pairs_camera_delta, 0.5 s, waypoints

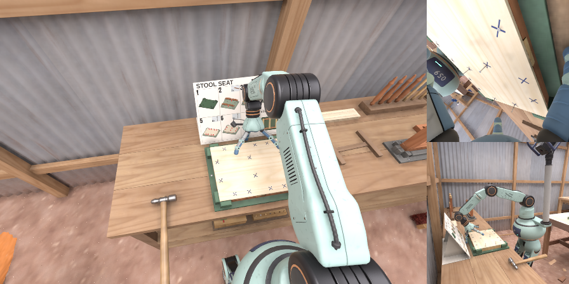R 184 31 849, 9 94 32, 79 -27 56, 142, tips 0 -109 127, 94 54 130, -95 55 129. Base. Head -10 54. Camera 1551, 0 -58 -81

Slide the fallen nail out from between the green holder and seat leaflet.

position x=+4 y=-1 z=+1 rotation rx=-0.1 ry=+0.1 rz=-0.1 index index_x=+2 index_y=+1 index_z=-2 middle middle_x=+0 middle_y=+0 middle_z=+0 | base forward=+0 left=+0 turn_left=+0.0
